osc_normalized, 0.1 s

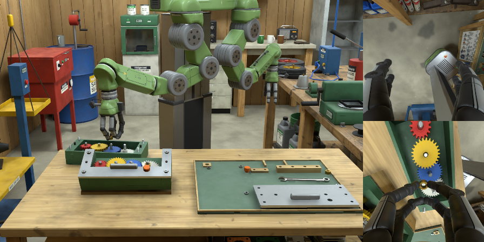R 41 -551 973, 6 2 -100, -45 89 0, 12, tips 18 -14 146, 18 14 146, -18 6 143, -18 -6 143. L 69 467 944, 0 0 -100, 66 -76 0, 126, tips 18 74 147, 18 -74 147, -18 -74 147, -18 74 147. Base. Camera 1255 -1361 1498, -68 66 -31, 70 72 0

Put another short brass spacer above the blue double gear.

[-0.030, 0.021, -0.021, -0.002, 0.003, 0.017, 1.00, 0.000, 0.000, 0.000, 0.000, 0.000, 0.000, 0.000, 0.000, 0.000, 0.000, 0.000, 0.000, -0.001, 0.002, -0.001, 0.000, 0.000, 0.000, -1.00, 0.000, 0.000, 0.000, 0.000, 0.000, 0.000, 0.000, 0.000, 0.000, 0.000, 0.000, 0.000, 0.000, 0.000, 0.000]
